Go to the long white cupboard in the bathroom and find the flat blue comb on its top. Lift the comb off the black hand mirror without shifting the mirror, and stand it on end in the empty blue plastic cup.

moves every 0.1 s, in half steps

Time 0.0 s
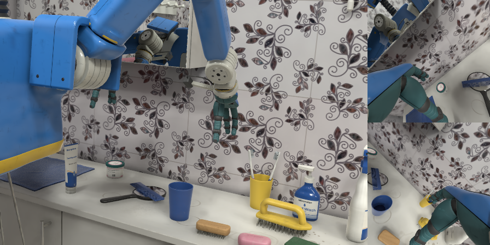C511 R531569556500600500540500591096t515488623i521606624m504606625e496459485 L438563623500600500460500409096t515512623i521394624m504394625e348526624

R497496497 L496498499
Lm500502500
Li498500500m500519499
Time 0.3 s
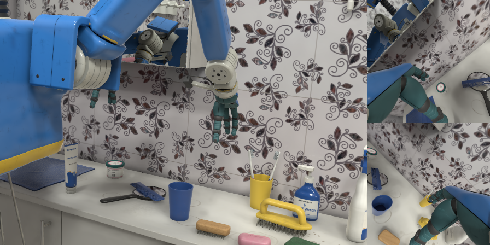C511 R531569555500600500540500591096t515488623i521606624m504606625e496459485 L438563623500600500460500409096t515512623i521394624m504394625e348526624

R497496500 L499496499i496500500m500544485
Li495500500m501554462
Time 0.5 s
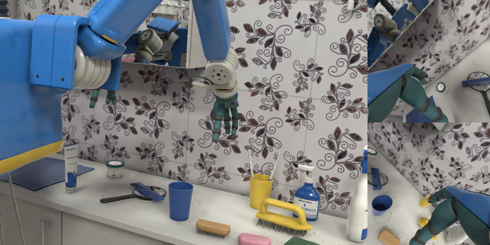C511 R531569556500600500540500592096t515488623i521606624m504606625e496459485 L438563623500600500460500409091t515512623i519394624m504417622e348526624

Lm502540457
Li498500500m502517470
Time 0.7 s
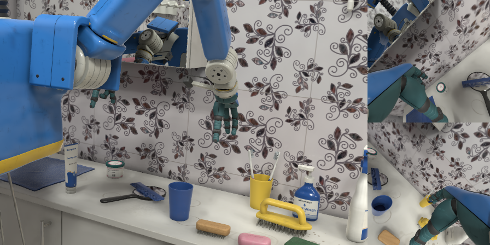C511 R531569556500600500540500592096t515488623i521606624m504606625e496459485 L438563623500600500460500409073t515512623i516395624m505452591e348526624

hold
Lm500501494
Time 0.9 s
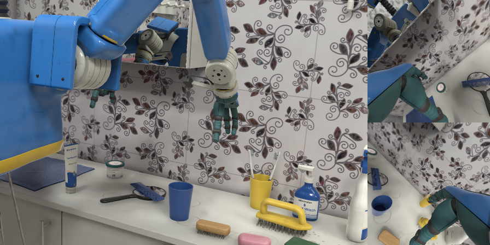C511 R531569556500600500540500592096t515488623i521606624m504606625e496459485 L438563623500600500460500409071t515512623i516395624m506456579e348526624

Lt500499500i500501500m500500495
L505508494500502500500t500488501i500511501
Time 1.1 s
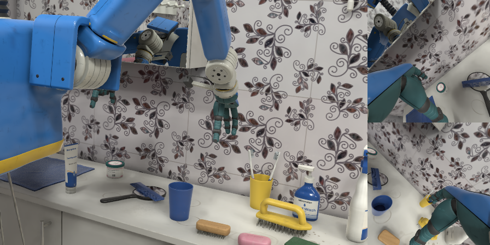C511 R531569556500600500540500592096t515488623i521606624m504606625e496459485 L438563623500600500460500409071t515512623i516395624m506457576e348526624

L521526489500506500500t500487501i500513501
L540550483500510500500t500487499i500515495
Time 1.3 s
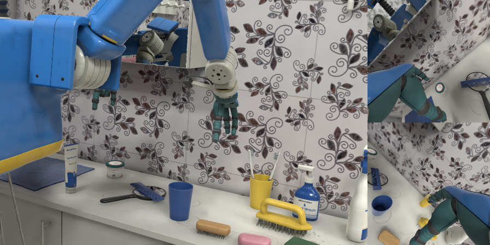C511 R531569556500600500540500592096t515488623i521606624m504606625e496459485 L440566622500600500458500409056t515502624i516405625m506456574e350528624

L557568476500512500500t500489493
L571582470501516499500t500493494i500506493
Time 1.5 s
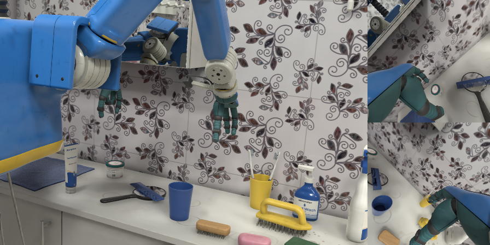C511 R531569556500600500540500591096t515488623i521606624m504606625e496459485 L446573619499600500454499411044t515495622i516414621m506456574e355532623

L576590467501520499500t500497494
L579596464500522497500t500498499i500501500e561546477
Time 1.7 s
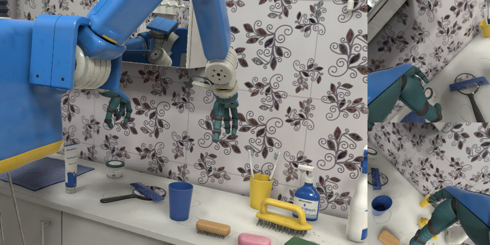C511 R531569556500600500540500591096t515488623i521606624m504606625e496459485 L454582616499600500448500414040t516492618i516416618m506456574e361537621

L578598465500524497500t501500498i499500499e562544473
L576600467501524499500t498499499e561546469
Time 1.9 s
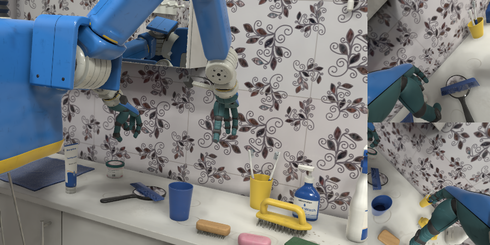C511 R531569556500600500540500591096t515488623i521606624m504606625e496459485 L462592613500600500442500419040t516491617i515416618m506456574e367541619

L575602468500526500500t500500498e561548463
L571598470500528497500t499500499e556544462
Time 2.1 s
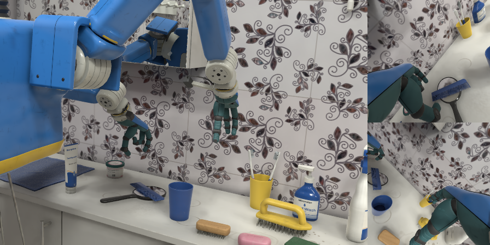C511 R531569556500600500540500592096t515488623i521606624m504606625e496459485 L470603609499600500435499424039t515491616i515416617m506456574e373546615

L567596471500528497500
L554588476500526497500
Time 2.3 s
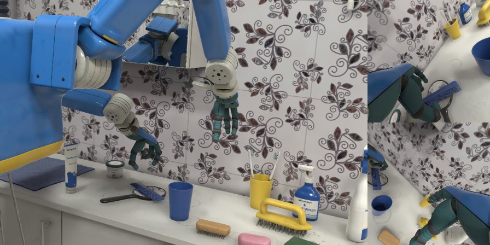C511 R531569556500600500540500592096t515488623i521606624m504606625e496459485 L477613606499600500427499431039t515491616i515416617m506456574e379550611

L544572481500524497500
L532556486500522497500
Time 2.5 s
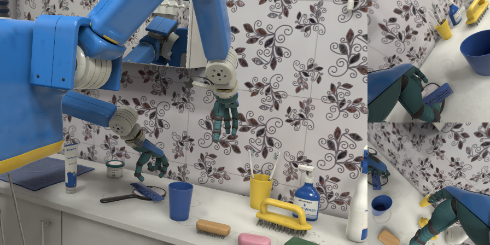C511 R531569556500600500540500592096t515488623i521606624m504606625e496459485 L482622604500600500422499438039t515491616i515416617m506456574e383553607

L519540491501518499500
L511526494500512500500
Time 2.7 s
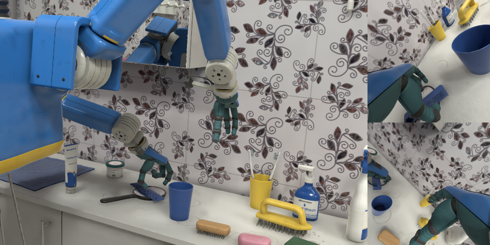C511 R531569556500600500540500592096t515488623i521606624m504606625e496459485 L485626603500600500418500443039t515491616i515416617m506456574e385555605

L506514497
L501506499500502497500
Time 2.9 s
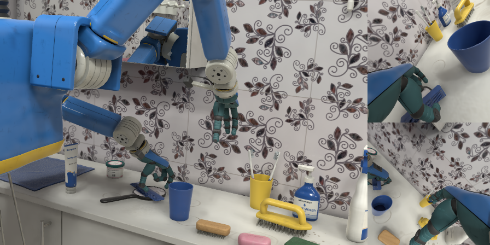C511 R531569556500600500540500592096t515488623i521606624m504606625e496459485 L486628603499600500416499445039t515491616i515416617m506456574e386556604

hold
L497498500500500500500
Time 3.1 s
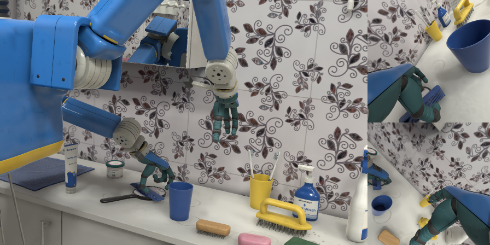C511 R531569556500600500540500592096t515488623i521606624m504606625e496459485 L486629603500600500416500446039t515491616i515416617m506456574e385556603

hold
hold
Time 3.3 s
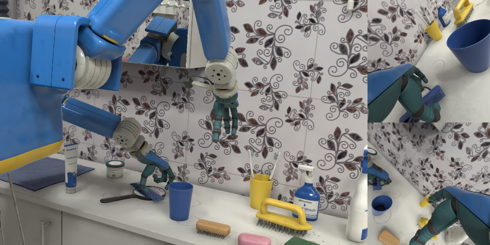C511 R531569556500600500540500592096t515488623i521606624m504606625e496459485 L486629603500600500416500446039t515491616i515416617m506456574e386556603

hold
hold
L496496499
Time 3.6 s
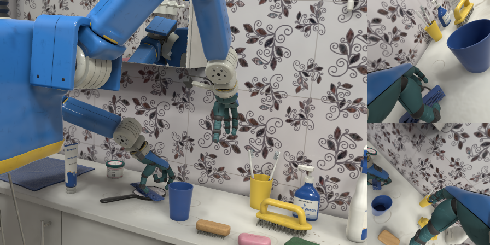C511 R531569556500600500540500592096t515488623i521606624m504606625e496459485 L486629603500600500416500446039t515491616i515416617m506456574e386556603

L494492497
hold
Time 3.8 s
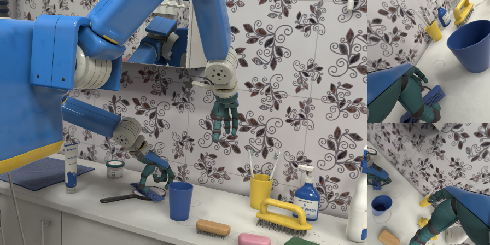C511 R531569556500600500540500592096t515488623i521606624m504606625e496459485 L486628603500600500416500446039t515491616i515416617m506456574e385556604

hold
hold
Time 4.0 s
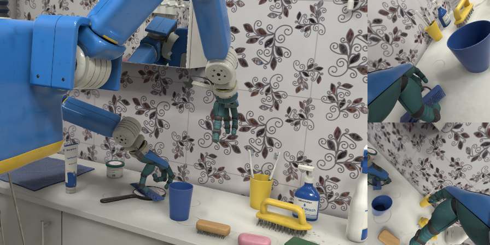C511 R531569556500600500540500592096t515488623i521606624m504606625e496459485 L486628603500600500416500446039t515491616i515416617m506456574e385556604

L500514500t501497496i501504492
L501530499501502499500t501495493e511508488
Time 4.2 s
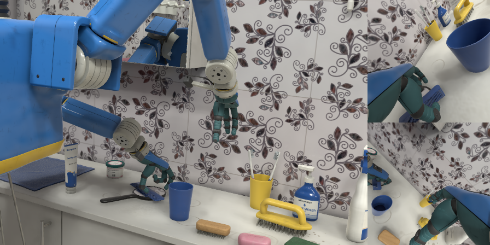C511 R531569556500600500540500592096t515488623i521606624m504606625e496459485 L486630603500600500416500446035t515489613i515419612m506456574e385557603

L500536500t501495493i501504493
L500528500t501496495i501505497
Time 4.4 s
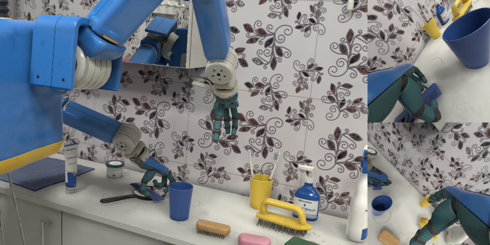C511 R531569556500600500540500592096t515488623i521606624m504606625e496459485 L486634603500600500416500446031t516485609i516421608m506456574e386558602

L499518499t500497497i500505499
L497510497t500496499i500505500
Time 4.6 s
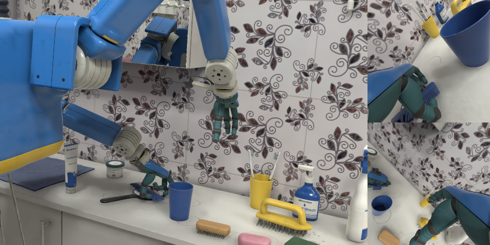C511 R531569556500600500540500591096t515488623i521606624m504606625e496459485 L486636603500600500416500446027t516483607i516425608m506456574e387559601

L497504497t501495499i501505500
Li501505500
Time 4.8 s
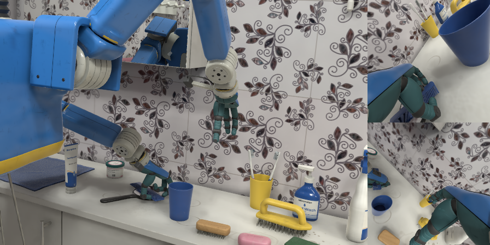C511 R531569556500600500540500592096t515488623i521606624m504606625e496459485 L486637603500600500416500446023t516480607i517428608m506456574e387559601

L497498500t501496500i501505500
Li500505500
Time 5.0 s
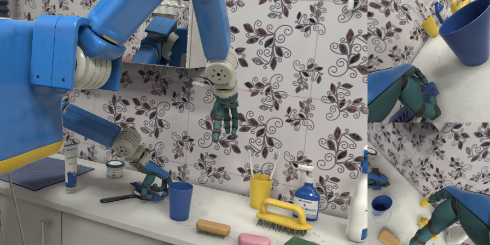C511 R531569556500600500540500592096t515488623i521606624m504606625e496459485 L486637603500600500416501446021t517480607i517429608m506456574e387559600

Lt499499500i500503499
Lt500496498i501505497m500500497
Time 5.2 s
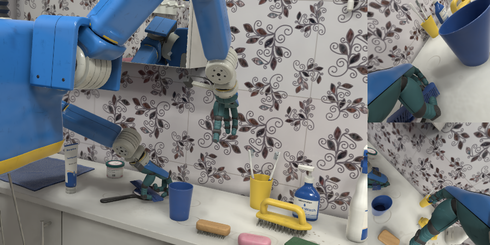C511 R531569556500600500540500592096t515488623i521606624m504606625e496459485 L486637603500600500416501446021t517480607i517430608m506456574e387559600

Lt500493497i501507496
Lm500500497
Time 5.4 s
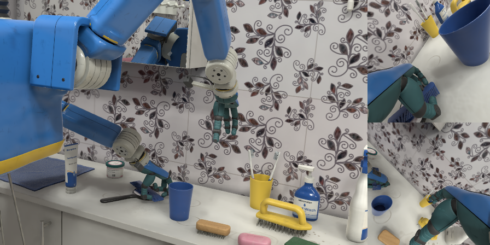C511 R531569556500600500540500592096t515488623i521606624m504606625e496459485 L486637603500600500416501446021t517479607i517429608m506456572e387559600

Lt500492497i501510497m500500497
Lm500500497
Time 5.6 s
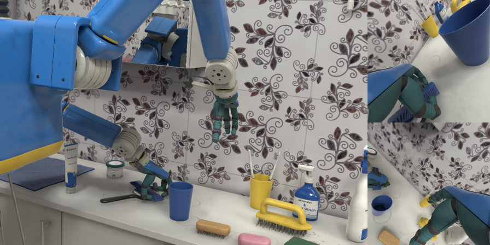C511 R531569556500600500540500592096t515488623i521606624m504606625e496459485 L486637603500600500416501446021t517479607i517429608m506456570e387559600

Lm500500497
hold
Lm500500497
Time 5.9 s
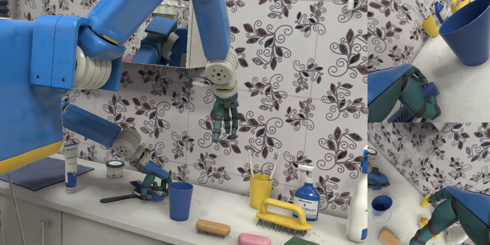C511 R531569556500600500540500592096t515488623i521606624m504606625e496459485 L486637603500600500416501446021t517479607i517429608m506456568e387559600

L499488499
L500472497m500500497
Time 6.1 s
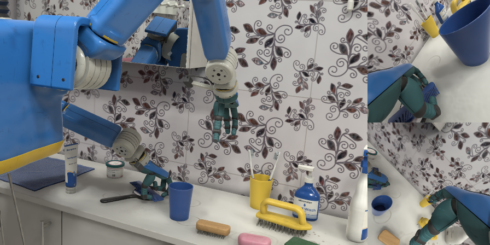C511 R531569556500600500540500592096t515488623i521606624m504606625e496459485 L486636603500600500416501446021t517479607i517429608m506456566e387559601

L501448493496500496500
L505424486488500492500
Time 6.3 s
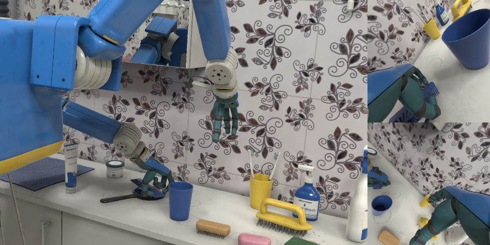C511 R531569556500600500540500592096t515488623i521606624m504606625e496459485 L487632602501600499416501446021t517479607i517429608m506456564e386558602

L512400478480500487500i502510496m500499498e484466529
L520386467474500481500e486466528
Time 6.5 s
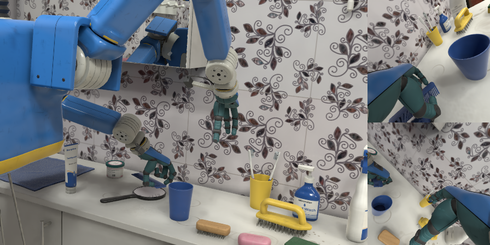C511 R531569556500600500540500591096t515488623i521606624m504606625e496459485 L488622600505600493416501446021t517479607i517429608m506456564e384554605

L526380456468498479500e490472520
L531384448466498478500e498482511
